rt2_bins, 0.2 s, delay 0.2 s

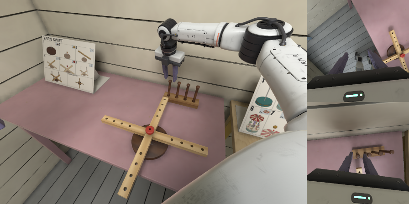R 608 -415 974, 11 -23 -97, -90 -43 0, 42. L 450 220 1140, 0 0 -100, 29 -96 0, 80. Base. Head -30 45. Camera 141 -40 1378, 61 -35 -71, -50 -87 0

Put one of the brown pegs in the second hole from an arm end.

0 129 127 122 128 128 128 172 128 128 128 128 128 128 96 128 128 128 128 128
